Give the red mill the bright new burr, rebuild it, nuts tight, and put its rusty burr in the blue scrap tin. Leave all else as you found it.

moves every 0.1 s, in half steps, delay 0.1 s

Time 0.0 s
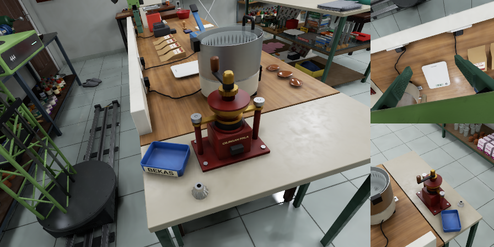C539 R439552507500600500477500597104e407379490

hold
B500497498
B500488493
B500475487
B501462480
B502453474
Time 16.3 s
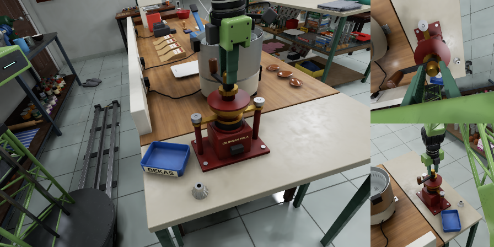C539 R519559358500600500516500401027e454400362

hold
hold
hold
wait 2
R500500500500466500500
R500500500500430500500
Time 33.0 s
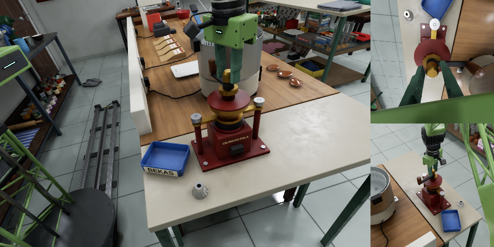C539 R519559358500600500459500591036e454400362

R500500500500584500500
R500500500500582500500
R500500500500582500500
R500500500500584500500
R500500500500584500500
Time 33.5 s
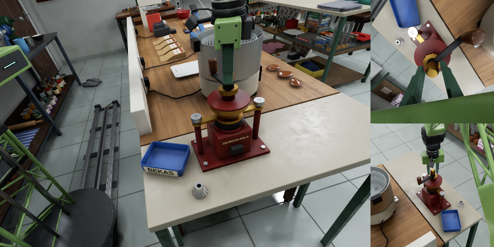C539 R519559358500600500535500594036e454400362

R500500500500584500500
R500500500500582500500
R500500500500582500500
R500500500500584500500
R500500500500584500500
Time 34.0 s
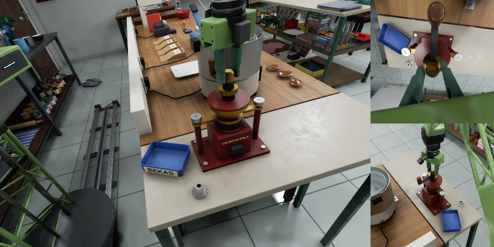C539 R519559358500600500590500543036e454400362

R500500500500582500500
R500500500500582500500
R500500500500584500500
R500500500500584500500
R500500500500584500500
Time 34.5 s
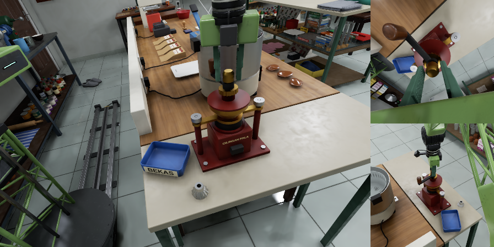C539 R519559358500600500595500468036e454400362

R500500500500584500500
R500500500500582500500
R500500500500582500500
R500500500499584499500
R500500500499584499500
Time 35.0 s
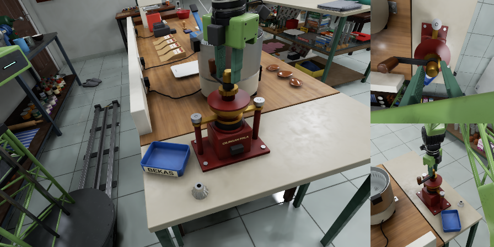C539 R519559358500600500545500411036e454400362

R501500501500568500483
R500500500500534500500
R500500500500510500500
hold
hold
